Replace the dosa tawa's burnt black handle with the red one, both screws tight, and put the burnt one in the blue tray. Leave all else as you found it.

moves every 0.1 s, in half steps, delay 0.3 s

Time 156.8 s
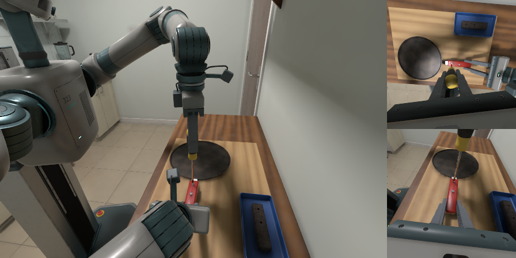C529 R497615341510571570599500486030e431553234 L500575360499600501519501402028e474496440

L496498502500372500500
L499504501500410500500e481476480
L497512503500462500500
L497510503499534499500
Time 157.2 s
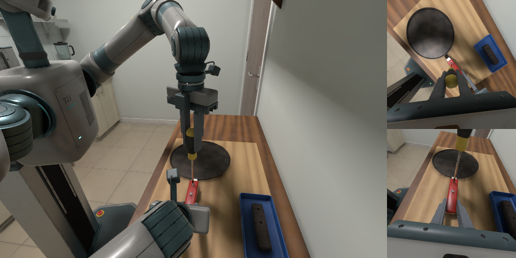C529 R497615341510571570599500486030e431553234 L500575360499600500585501448028e469489438

L499506501499588499500
L500506500500622500500e535550515
L500504500499634501500
L500504500500636500500e530550511
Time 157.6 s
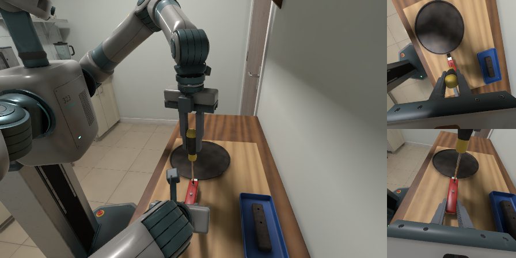C529 R497615341510571570599500486030e432553234 L499576360500600500592500460028e467486436

L499504501500638500500
L499504501500638500500e527550506
L499504501499638501500
L499504501499636501500e523546505
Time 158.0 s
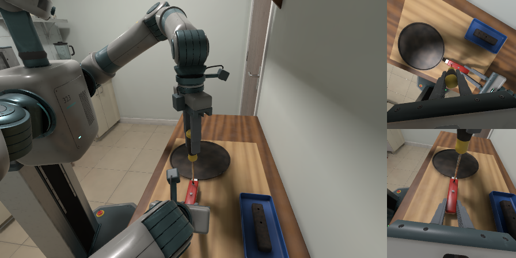C529 R497615341510571570599500486030e432553234 L500576360500600500535500406028e473493439

L497504500500636500500
L497504500500636500500
L496504502500638500500e517542499
L496504502500638500500
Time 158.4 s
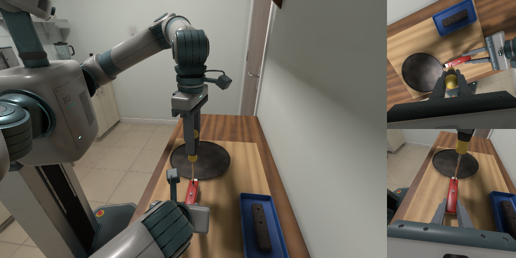C529 R497615341510571570599500486030e432553234 L500576359500600500454500411028e477501441

L496504502500638500500
L496504502500638500500e514540499
L497504503500636500500
L496504504500636500500e511534499
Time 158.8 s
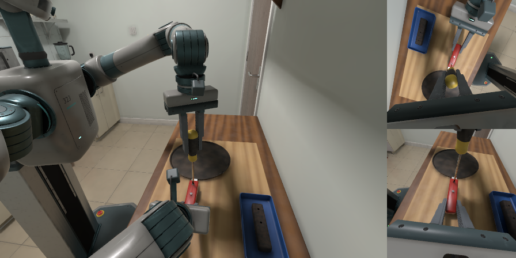C529 R497615341510571570599500486030e431553234 L500576359500600500403500475028e480507442

L496504504499636499500
L496504504499638499500e508528500
L499504504500638500500
L499504504500638500500
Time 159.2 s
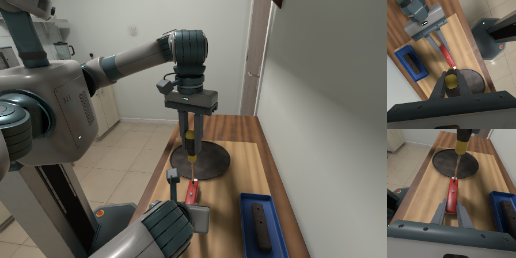C529 R497615341510571570599500486030e432553234 L499576359500600500416500555028e482513443

L499504504500638500500e507528498
L499504504499636499500
L499504504499628499500
L499504504499590499500
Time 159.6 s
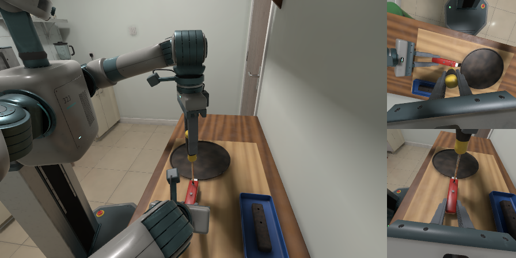C529 R497615341510571570599500486030e431553234 L499576360500600500485500599028e483518443

L499504501500548500500
L499504501500516500500
hold
hold
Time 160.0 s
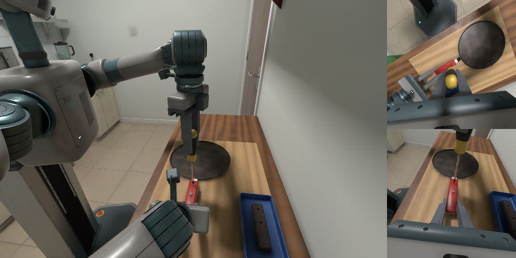C529 R497615341510571570599500486030e432553234 L499576360500600500551500586028e484522443

L499496501
L499488501500492500500
L499488501500454500500e496484499
L497490500499410499500e496478496
L496494502499380499500e496478496
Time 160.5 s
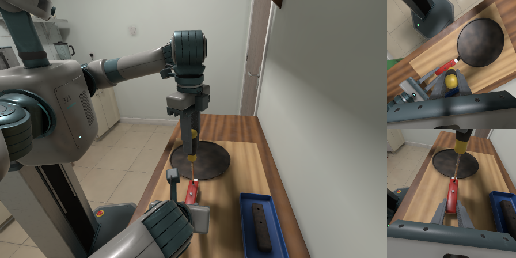C529 R497615341510571570599500486030e432553234 L499576360500600500554500584028e484522443

L497496500500368500500
L499496501500366500500e493474493
L500498500500364500500
L499496499500364500500
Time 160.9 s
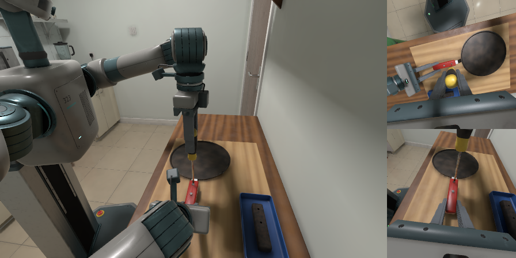C529 R497615341510571570599500486030e431553234 L499575360500600500512500599028e483519443

L499498501500364500500e493476493
L499498501500366500500
L499498501500366500500e490470491
L499496501500366500500
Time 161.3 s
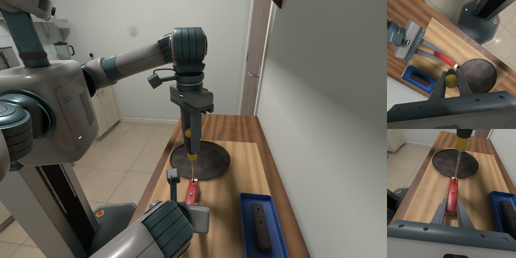C529 R497615341510571570599500486030e431553234 L499575359500600500435500576028e482514443

L499496501500364500500e487468491
L500498503500364500500
L500498503500364500500e487468491
L499498504500366500500
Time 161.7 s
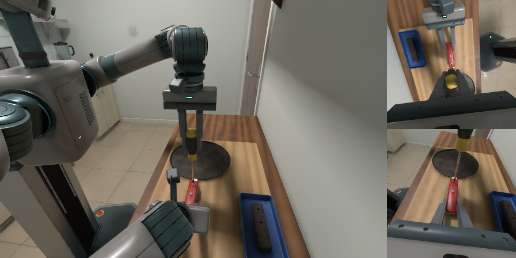C529 R497615341510571570599500486030e431553234 L500575359500600500400500502028e480509442

L499496504500366500500e483464489
L497498503500366500500
L497496503500364500500e480462487
L497496503500364500500
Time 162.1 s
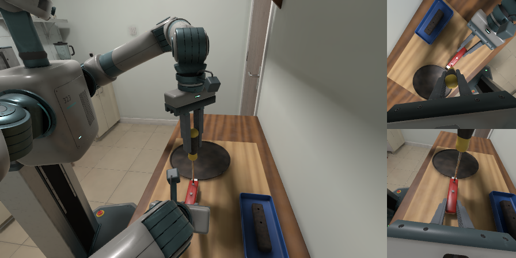C529 R497615341510571570599500486030e431553234 L500575359500600500432500427028e478503442

L499496504500364500500e477460487
L497498506499364499500
L497496506499364499500
L496498504500366500500e469458477
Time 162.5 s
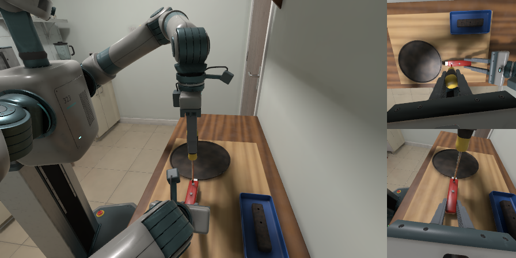C529 R497615341510571570599500486030e431553234 L500575360499600501508501400028e474496440

L496498502500374500500
L497506500500412500500
L497512500500462500500
L499510504500532500500
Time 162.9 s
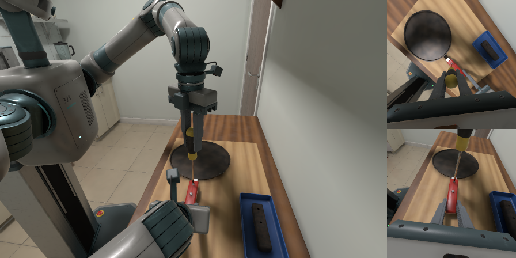C529 R497615341510571570599500486030e431553234 L500575360499600500580500440028e469488438

L499506501500588500500e526536510
L499506501500622500500
L500504500499634501500
L500504500499638501500e533554514
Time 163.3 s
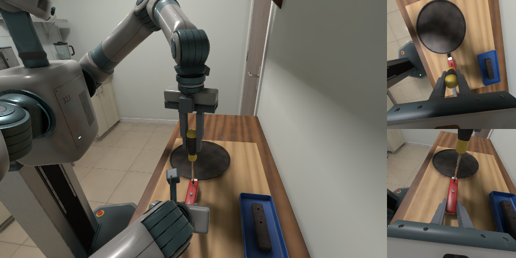C529 R497615341510571570599500486030e432553234 L500576360500600500594500467028e467486436

L499504501499638501500
L497504500500638500500
L497504500500636500500e526550507
L499504501499636501500
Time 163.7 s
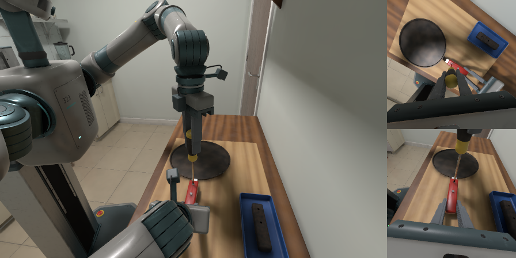C529 R497615341510571570599500486030e432553234 L500576360500600501545501410028e473493439

L499504501499636501500e520542505
L496504502500638500500
L496504502500638500500
L496504502500638500500e517542499
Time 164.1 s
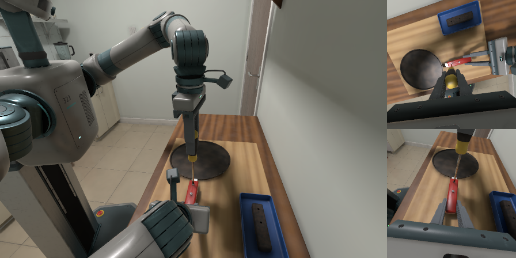C529 R497615341510571570599500486030e432553234 L500576359500600500464501407028e477501441

L497504503500638500500
L497504503500638500500
L496504502500638500500e511536499
L497504503500636500500
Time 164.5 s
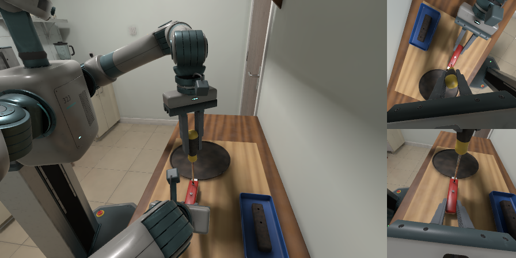C529 R497615341510571570599500486030e432553234 L500576359500600500406500465028e480507442

L496504504500636500500
L496504504499636499500e510532501
L497504506500638500500
L499504504500638500500
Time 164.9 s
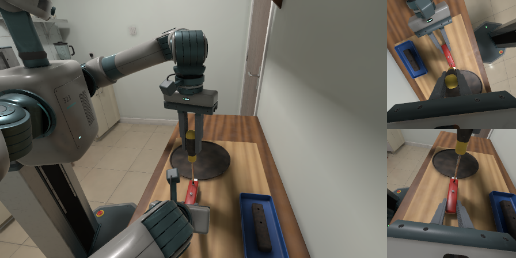C529 R497615341510571570599500486030e431553234 L499577359500600500411500546028e482513443

L499504504500638500500e507528498
L499504504500636500500
L499504504499630499500
L499504504499590499500
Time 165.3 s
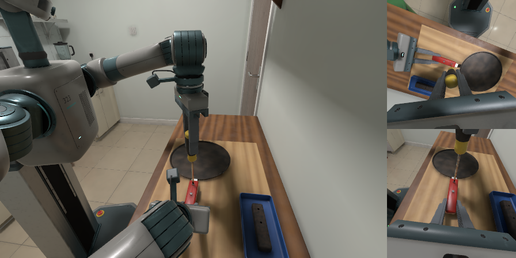C529 R497615341510571570599500486030e432553234 L499577360500600500475500597028e483518443

L499504504500546500500
L499504501
hold
L499504501500502500500
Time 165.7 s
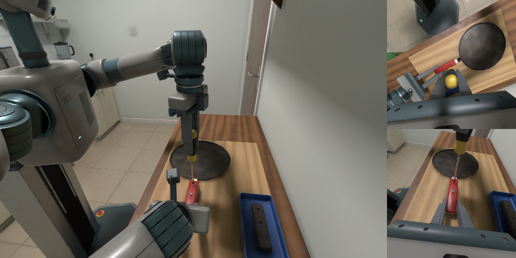C529 R497615341510571570599500486030e432553234 L499577360500600500548500588028e484522443

hold
hold
L497496503
L497488503500494500500
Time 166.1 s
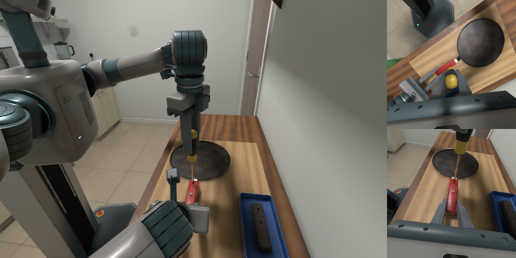C529 R497615341510571570599500486030e432553234 L499577360500600500554500584028e484522443

L499488501500454500500e496484499
L497490500500410500500e494476497
L497494500501378499500e493476499
L496496499500368500500
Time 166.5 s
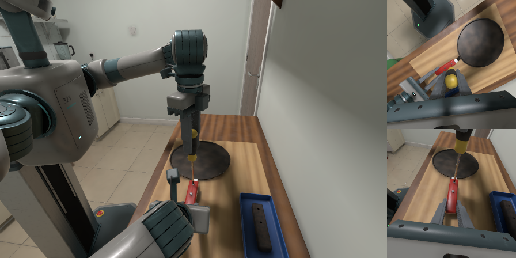C529 R497615341510571570599500486030e431553234 L499576360500600500551500586028e484522443

L497496500500364500500e493476496
L500498500500364500500
L500496500501364499500
L500498500500366500500e491474495
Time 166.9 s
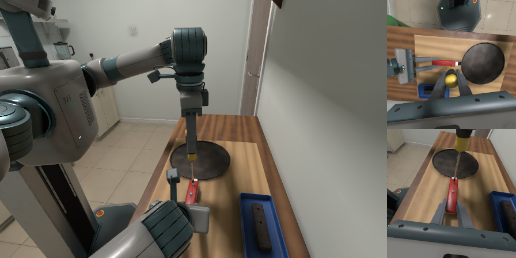C529 R497615341510571570599500486030e431553234 L499575360500600500481500598028e483518443

L497498500500366500500
L499498501500366500500
L499498501500364500500e488470492
L500496503500364500500
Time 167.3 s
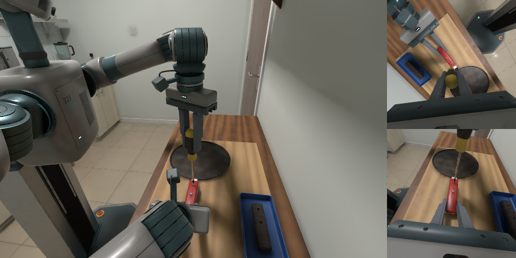C529 R497615341510571570599500486030e431553234 L499575359500600500414500552028e482513443

L500496503500364500500
L500496503500366500500e487468491
L500498503500366500500
L499498504500366500500
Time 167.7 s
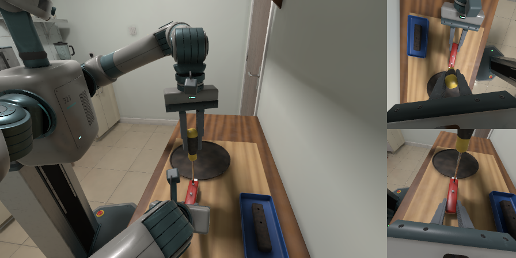C529 R497615341510571570599500486030e431553234 L500575359500600500404500471028e480507442

L496498504500364500500e481464488
L497496506500364500500
L497496503500364500500
L497496503500366500500e477462484
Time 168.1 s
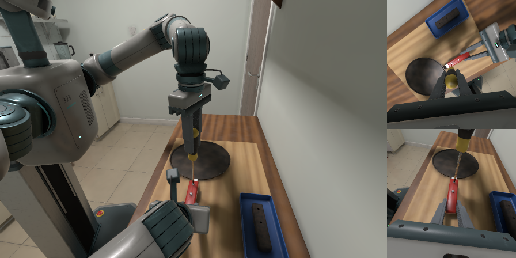C529 R497615341510571570599500486030e432553234 L500575359500600500457500410028e477501441

L497498503500366500500
L496498504500364500500e471456479
L496498504500364500500
L497498503500372500500
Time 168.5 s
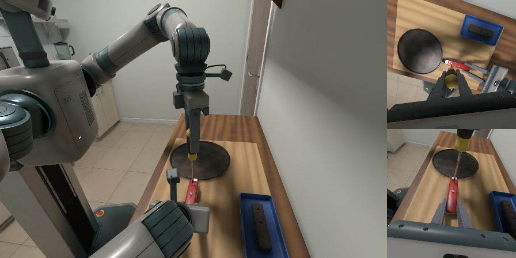C529 R497615341510571570599500486030e431553234 L500575360499600501538501408028e473494440

L497504503500412500500
L497512503499464499500
L497512503500534497500e511514499
L499506501499588499500e523532507
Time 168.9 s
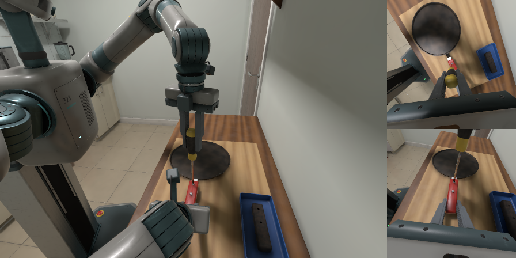C529 R497615341510571570599500486030e431553234 L500575360499600500593501464028e468486436

L500506500500622500500
L500504500500634500500
L500504500500636500500e533552514
L500504500499638501500
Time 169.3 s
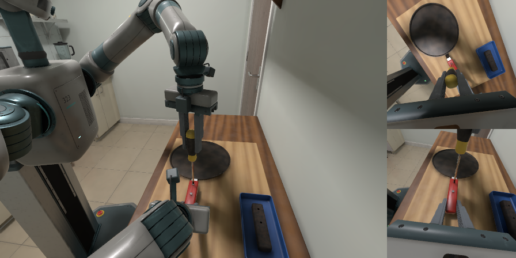C529 R497615341510571570599500486030e432553234 L500577360500600500583500444028e468487437

L500504500499638501500e527550509
L499504501500638500500
L497504500500636500500
L497504500500636500500e521546503
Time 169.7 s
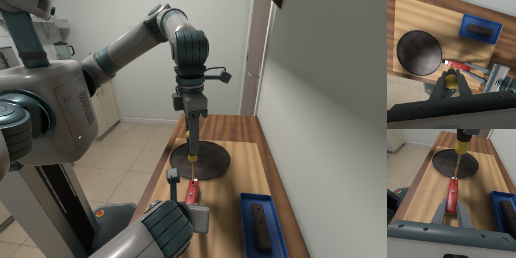C529 R497615341510571570599500486030e432553234 L500577360500600500515500401028e474495440

L497504500500638500500
L496504502500638500500e517540502
L496504502500638500500
L497504503500638500500e516538501
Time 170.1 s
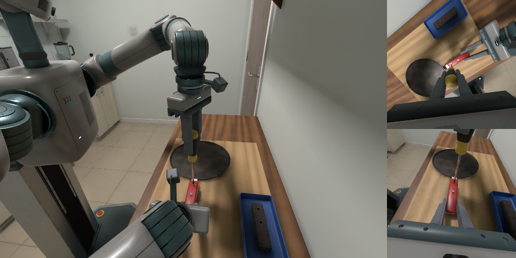C529 R497615341510571570599500486030e431553234 L500577359500600500437500423028e477502441

L497504503500638500500
L497504503500636500500
L497504503500636500500e511536499
L497504503500636500500
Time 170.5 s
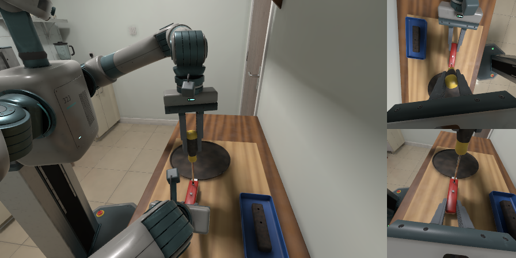C529 R497615341510571570599500486030e432553234 L499577359500600500400500496028e480509442

L496504504500638500500
L496504504500638500500e508532500
L497504506500638500500
L499504504500638500500e506524500
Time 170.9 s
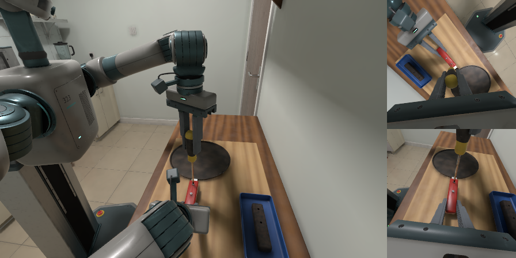C529 R497615341510571570599500486030e432553234 L499577359500600500430500571028e482514443

L499504504500638500500
L499504504500630500500
L499504504500590500500
L499504504500546500500
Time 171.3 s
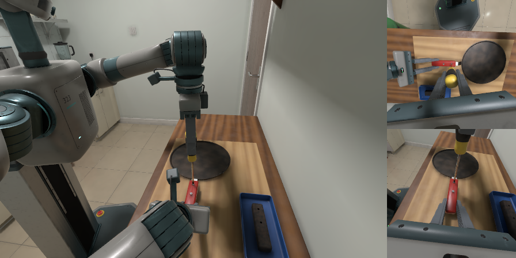C529 R497615341510571570599500486030e432553234 L499577360500600500506500600028e483519443

hold
hold
L499504501500502500500
hold
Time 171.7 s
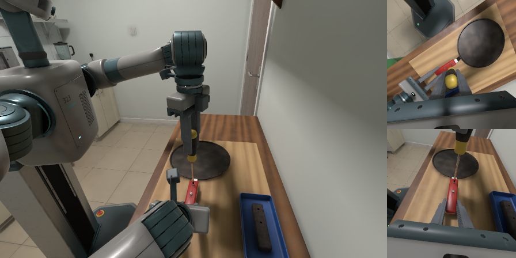C529 R497615341510571570599500486030e432553234 L499577360500600500553500585028e484522443

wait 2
L497496503
L499488501500492500500
L499488501500454500500e496484499
L497490500500410500500e494478497
L497494500500378500500e494476497
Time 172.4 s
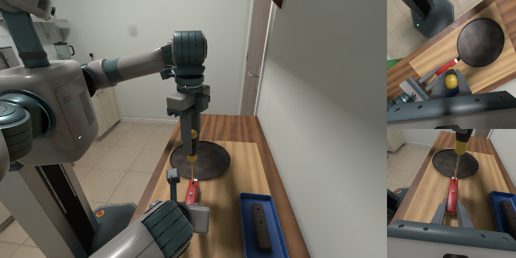C529 R497615341510571570599500486030e432553234 L499577360500600500554500584028e484522443

L497496500500368500500
L499496501501366499500
L497498500500366500500e493476493
L497498500500364500500
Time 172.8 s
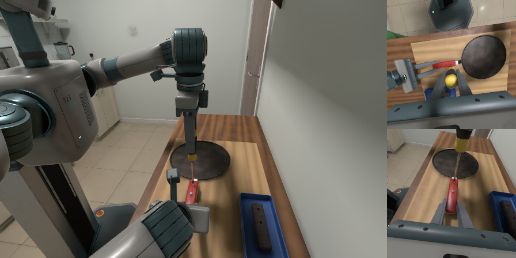C529 R497615341510571570599500486030e431553234 L499575360500600500502500600028e483519443

L500498500500364500500
L500498500500364500500e490472493
L500496500500366500500
L499496501500366500500
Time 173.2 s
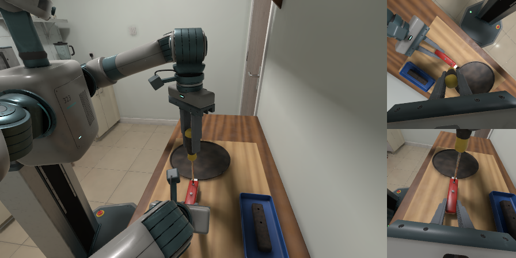C529 R497615341510571570599500486030e431553234 L499575359500600500427500568028e482514443

L499496501500366500500e488470492
L499498504500364500500
L500498503500364500500e484464491
L499498504500364500500
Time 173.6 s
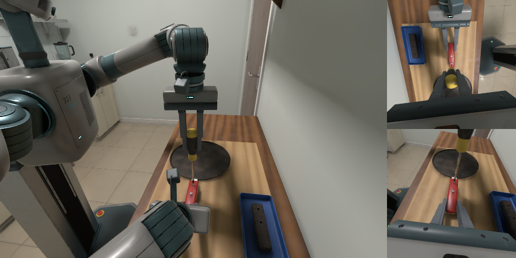C529 R497615341510571570599500486030e431553234 L499575359500600500400500492028e480509442

L499496504500366500500
L499496504500366500500e481464488
L497498503500364500500
L497496503500364500500
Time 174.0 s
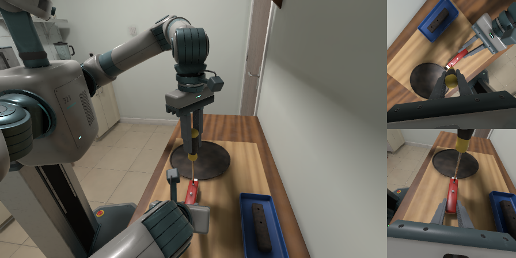C529 R497615341510571570599500486030e431553234 L500576359500600500440500420028e478503442

L497498503500364500500e477462484
L499496504500366500500
L497496506500366500500e471456479
L496496504500366500500
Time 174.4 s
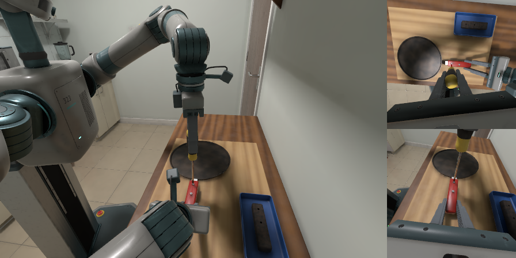C529 R497615341510571570599500486030e431553234 L500575360500600500519500402028e474496440

L494498503500372500500
L496506502500410500500
L499512501499462499500
L499512501499532499500e511516499
